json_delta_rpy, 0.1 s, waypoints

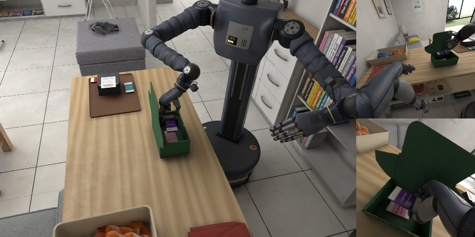R 601 -99 126, 15 14 -98, 70 -71 0, 25, tips 15 19 124, 15 74 125, 7 45 63, -10 42 56, -22 42 51. L 562 361 264, -18 -47 -86, -81 57 -14, 96, tips 15 12 123, 21 -106 124, 4 -106 125, -13 -107 122, -28 -104 102. Base. Camera 1366 372 927, -65 -36 -67, -51 86 3

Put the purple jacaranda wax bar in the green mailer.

{"right": {"position": {"x": -0.1, "y": 0.3, "z": -38.8}, "rotation": {"roll": 0.0, "pitch": -0.1, "yaw": -0.7}, "grip": 0.11, "thumb": {"thumb_x": 1.8, "thumb_y": 23.1, "thumb_z": -5.9}, "index": {"index_x": 1.8, "index_y": -23.2, "index_z": -6.1}, "middle": {"middle_x": 0.0, "middle_y": -0.8, "middle_z": 0.8}, "ring": {"ring_x": 0.5, "ring_y": -1.2, "ring_z": 1.2}, "little": {"little_x": 0.6, "little_y": -0.9, "little_z": 0.6}}, "left": {"position": {"x": -0.6, "y": 0.6, "z": -0.2}, "index": {"index_x": 0.0, "index_y": 0.1, "index_z": 0.0}, "middle": {"middle_x": 0.0, "middle_y": 0.1, "middle_z": 0.0}, "ring": {"ring_x": -0.1, "ring_y": 0.0, "ring_z": 0.0}}}
